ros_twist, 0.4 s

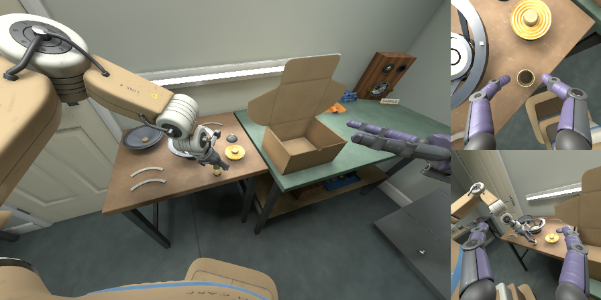R 371 -174 354, 41 91 -7, 84 -41 -36, 126, tips 0 -74 146, 0 74 147. L 465 129 65, 42 -13 -90, -30 -95 0, 54, tips 0 35 146, 0 -35 147. Base. Head 12 45. Camera 109 15 524, 69 15 -71, 21 -98 0

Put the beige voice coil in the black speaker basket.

right_twist: {linear: {x: 0.000, y: 0.000, z: 0.000}, angular: {x: 0.00, y: 0.00, z: 0.00}}
right_gripper: {position: 0.126}
right_thumb: {thumb_x: 0.000, thumb_y: 0.000, thumb_z: 0.000}
right_index: {index_x: 0.000, index_y: 0.000, index_z: 0.000}
left_twist: {linear: {x: 0.002, y: 0.001, z: -0.044}, angular: {x: 0.00, y: 0.00, z: 0.00}}
left_gripper: {position: 0.039}
left_thumb: {thumb_x: 0.000, thumb_y: -0.014, thumb_z: 0.000}
left_index: {index_x: 0.000, index_y: 0.016, index_z: 0.000}
cmd_vel: {linear: {x: 0.000, y: 0.000}, angular: {z: 0.000}}
head: {pan: 0.00, tilt: 0.00}
